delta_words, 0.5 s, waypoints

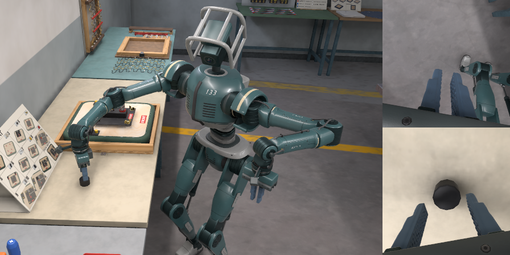R -423 974 1260, 1 100 1, -42 0 91, 56. L 265 844 987, 0 100 1, -78 -1 62, 14. Base. Camera 1030, 2 50 87, 100 -4 0

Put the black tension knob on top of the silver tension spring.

R left 2 down 36 tipnear 1 ccw 1 tipleft 1 L right 0 B500500500
